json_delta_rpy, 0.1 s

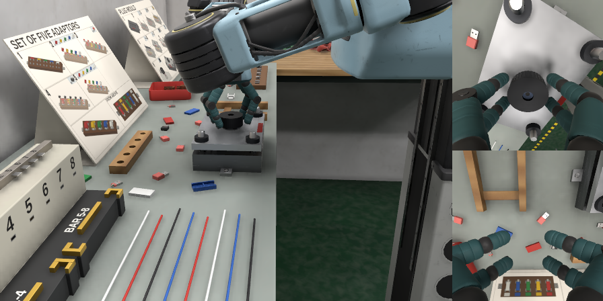R 412 -320 128, -1 1 -100, 1 100 1, 37, tips 19 -26 111, 19 26 111, -19 26 111, -19 -26 111. L 323 -99 83, 0 1 -100, -91 -42 0, 48, tips 19 32 131, 19 -32 131, -19 -32 131, -19 32 131. Base. Camera 239 819 392, 10 -92 -39, -100 -10 -2

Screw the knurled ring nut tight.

{"right": {"grip": 0.32}, "left": {"position": {"x": 0.3, "y": -0.1, "z": -0.5}, "rotation": {"roll": -0.2, "pitch": 0.0, "yaw": 12.7}}}
